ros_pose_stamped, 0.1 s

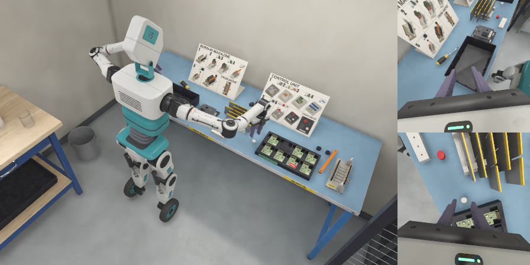R 401 -602 81, -1 0 -100, 89 -45 -1, 45. L 366 159 251, 33 -47 -82, -82 -57 0, 48. Base. Camera -896 -994 1505, 57 36 -74, 57 -82 4
right_pose: {position: {x: 0.4011, y: -0.6017, z: 0.0814}, orientation: {x: -0.851, y: -0.524, z: 0.002, w: 0.004}}
right_gripper: {position: 0.0453}
left_pose: {position: {x: 0.3658, y: 0.1588, z: 0.2509}, orientation: {x: 0.846, y: -0.439, z: 0.268, w: 0.140}}
left_gripper: {position: 0.0478}
base: {forward: 0.0000, left: 0.0000, turn_left: 0.000}

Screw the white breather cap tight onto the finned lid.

right_pose: {position: {x: 0.4035, y: -0.6124, z: 0.0595}, orientation: {x: -0.859, y: -0.511, z: 0.000, w: -0.001}}
left_pose: {position: {x: 0.3657, y: 0.1589, z: 0.2509}, orientation: {x: 0.846, y: -0.439, z: 0.267, w: 0.140}}
